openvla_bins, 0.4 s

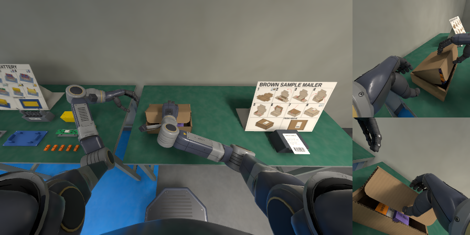R -45 -20 640, 0 14 99, -1 -99 14, 62, tips 14 7 124, 21 84 126, 4 84 125, -12 85 122, -28 87 109. L -244 -70 650, 55 55 63, -53 81 -25, 60, tips 15 -9 124, 21 -84 125, 4 -84 125, -12 -85 122, -27 -87 110. Base. Head 0 53. Camera 646, 0 -61 -80

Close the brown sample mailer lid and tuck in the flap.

128 141 141 154 128 128 153 128 130 128 128 128 128 128 128 128 128 128 128 128 128 128 128 128 128 128 128 128 159 128 128 128 128 128 128 128 128 128 128 128 128 128 128 128 128 128 128 128 128
